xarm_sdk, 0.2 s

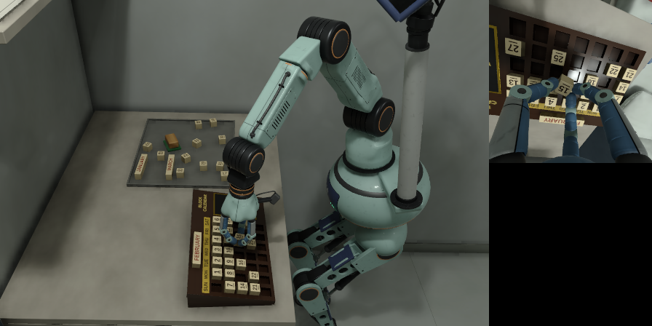R 379 353 89, 4 5 -100, 29 95 6, 18, tips 0 -30 148, 9 6 147, -9 6 147. Base. Camera 443 1186 960, -7 -80 -60, -100 7 2
arm.set_servo_cartesian([378.9, 352.9, 89.1, 176.4, 1.1, 162.9])
arm.set_gripper_position(109)
arm.move_thumb(0.0, -29.6, 148.2)
arm.move_index(9.0, 6.1, 147.3)
arm.move_middle(-9.1, 6.1, 147.2)
base.move(0.0, 0.0, 0.0)

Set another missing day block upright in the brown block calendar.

arm.set_servo_cartesian([373.5, 405.4, 86.5, 176.0, 1.4, 171.9])
arm.set_gripper_position(20)
arm.move_thumb(0.0, -21.2, 145.5)
arm.move_index(7.2, 1.8, 145.9)
arm.move_middle(-7.3, 1.8, 145.8)
base.move(-0.1, 0.2, 0.0)
